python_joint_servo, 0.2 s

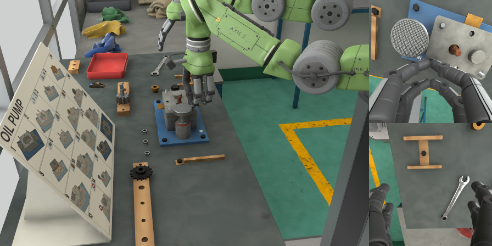R joints 33 -13 91 33 123 145 89, 444 -432 111, 0 0 -100, 100 1 0, 126, tips 18 -74 147, 18 74 146, -18 74 147, -18 -75 147. L joints -36 -5 72 48 63 -151 -156, 443 -67 92, 0 -1 -100, 26 -97 1, 0, tips 18 6 146, 18 -8 146, -18 -6 146, -18 5 146. Torso joints 825. Base. Camera 584 834 606, -10 -84 -54, -99 12 -2
right.servo_j([0.571, -0.227, 1.584, 0.582, 2.138, 2.522, 1.559])
right.gripper.move(0.126)
right.move_thumb(0.018, -0.074, 0.147)
right.move_index(0.018, 0.074, 0.146)
right.move_middle(-0.018, 0.074, 0.147)
right.move_ring(-0.018, -0.075, 0.147)
left.servo_j([-0.629, -0.093, 1.258, 0.832, 1.103, -2.643, -2.718])
left.gripper.move(0.000)
left.move_thumb(0.018, 0.006, 0.146)
left.move_index(0.018, -0.008, 0.146)
left.move_middle(-0.018, -0.006, 0.146)
left.move_ring(-0.018, 0.005, 0.146)
torso.move(0.825)
base.move(0.000, 0.000, 0.000)

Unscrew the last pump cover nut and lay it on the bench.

right.servo_j([0.571, -0.223, 1.581, 0.580, 2.138, 2.522, 1.560])
right.move_thumb(0.018, -0.074, 0.146)
right.move_index(0.018, 0.074, 0.147)
right.move_ring(-0.018, -0.074, 0.147)
left.servo_j([-0.636, -0.078, 1.307, 0.726, 1.021, -2.545, -2.355])
left.move_thumb(0.018, -0.015, 0.134)
left.move_index(0.018, 0.023, 0.127)
left.move_middle(-0.018, 0.024, 0.126)
left.move_ring(-0.018, -0.025, 0.126)
